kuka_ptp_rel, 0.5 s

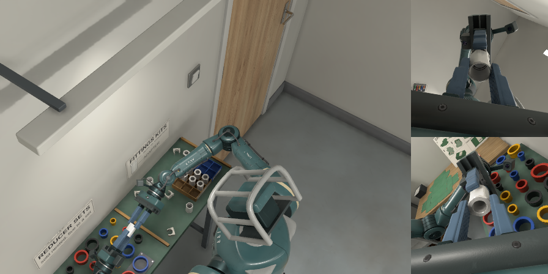R joints 85 29 -99 99 -36 20 142, 446 107 216, 1 94 -34, 89 -16 -42, 30. L joints 16 13 6 84 -58 94 -156, 445 150 200, -2 -94 33, 18 32 93, 29. Torso joints 476. Base. Camera -111 683 1764, 29 -55 -78, -83 -55 8

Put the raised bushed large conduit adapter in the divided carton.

R: PTP_REL {A1 0.15, A2 0.77, A3 0.10, A4 0.48, A5 0.14, A6 0.34, A7 -0.13}
R: GRIP(19.1)
L: PTP_REL {A1 -0.51, A2 -0.17, A3 0.25, A4 0.62, A5 -0.05, A6 -0.49, A7 0.08}
L: GRIP(42.4)
